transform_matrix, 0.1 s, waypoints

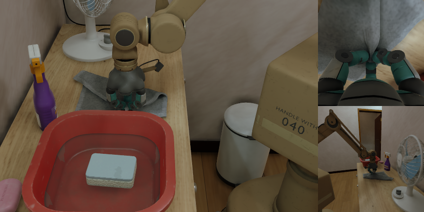R 499 -395 24, 0 0 -100, 71 71 0, 9, tips 0 -17 114, 13 7 112, -12 7 113. Camera 1014 226 624, -57 -56 -60, -71 70 3
matrix: -0.705 0.709 0.000 0.499 0.709 0.705 -0.001 -0.395 -0.001 -0.001 -1.000 0.024; gripper: 0.009; thumb: 0.000 -0.017 0.114; index: 0.013 0.007 0.112; middle: -0.012 0.007 0.113

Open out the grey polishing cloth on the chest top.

matrix: -0.705 0.709 0.001 0.499 0.709 0.705 -0.001 -0.395 -0.001 0.000 -1.000 0.024; gripper: 0.000; thumb: 0.000 -0.006 0.107; index: -0.002 -0.001 0.098; middle: 0.003 -0.001 0.098
